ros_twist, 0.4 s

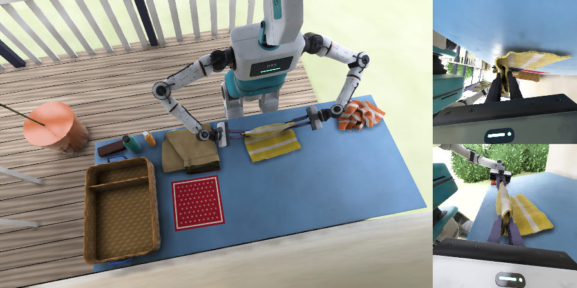R 343 -148 69, 3 94 -35, 95 -13 -27, 16. L 345 92 68, -6 -94 -33, 96 4 -27, 17. Base. Camera 850 -400 1296, -37 6 -93, 22 98 -3

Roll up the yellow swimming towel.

right_twist: {linear: {x: 0.024, y: -0.003, z: 0.041}, angular: {x: 0.22, y: 0.50, z: -0.17}}
right_gripper: {position: 0.015}
left_twist: {linear: {x: 0.043, y: 0.000, z: 0.042}, angular: {x: -0.18, y: 0.51, z: 0.16}}
left_gripper: {position: 0.014}
cmd_vel: {linear: {x: 0.000, y: 0.000}, angular: {z: 0.000}}
